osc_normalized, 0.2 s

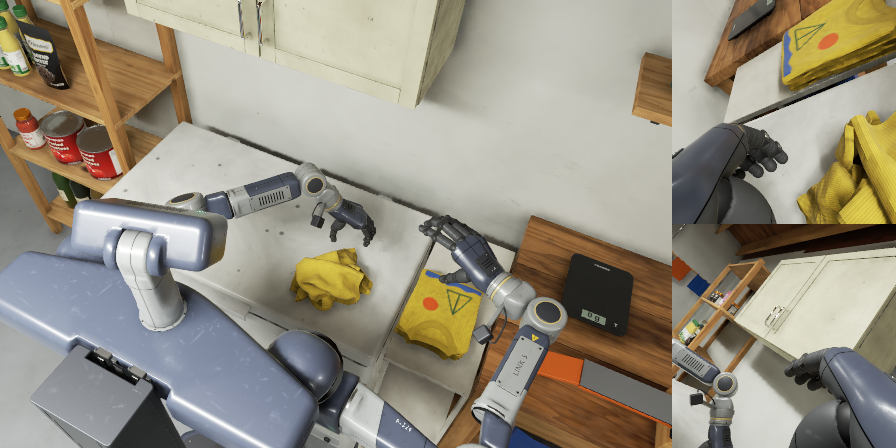R 430 -321 382, 33 69 -64, 27 58 77, 96, tips 15 -12 123, 21 106 124, 4 107 125, -13 107 122, -28 104 102. L 602 -78 78, 0 0 -100, -38 93 0, 72, tips 15 -4 124, 21 -91 125, 4 -91 125, -12 -92 122, -28 -93 108. Base. Camera -224 -374 1211, 59 24 -77, 44 -90 5

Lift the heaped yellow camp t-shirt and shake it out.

[0.000, 0.000, 0.000, 0.000, 0.000, 0.000, -1.00, 0.000, 0.000, 0.000, 0.000, 0.000, 0.000, 0.000, 0.000, 0.000, 0.000, 0.000, 0.000, 0.000, 0.000, 0.000, -0.005, 0.001, -0.080, 0.001, 0.001, -0.014, -0.51, 0.000, 0.000, 0.000, 0.000, 0.000, 0.000, 0.000, 0.000, 0.000, 0.000, 0.000, 0.000, 0.000, 0.000, 0.000, 0.000, 0.000, 0.000]
